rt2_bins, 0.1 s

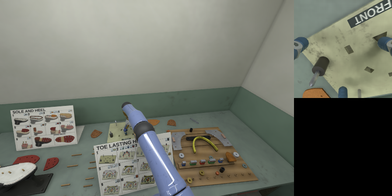R 683 134 52, -1 -14 -99, 87 50 -8, 118, tips 0 -67 147, 58 33 147, -58 34 146. Base. Camera 28 137 807, 82 -14 -56, -16 -99 0

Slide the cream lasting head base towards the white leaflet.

0 128 128 125 128 128 128 43 128 128 128 128 128 128 128 128 128 128 128 128
